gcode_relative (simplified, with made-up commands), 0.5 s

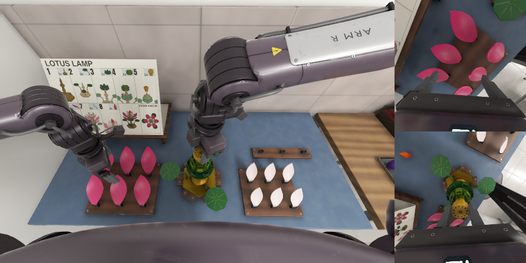R 344 -8 214, -6 12 -99, -89 -45 0, 39. L 344 299 119, 0 0 -100, -87 -49 0, 104. Base. Head 0 54. Camera 127 2 627, 58 0 -81, 0 -100 0

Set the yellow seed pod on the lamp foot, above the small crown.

T1 G91 G1 X-0.3 Y0.3 Z-0.2 A0.0 B-0.1 C-58.6 S29.3
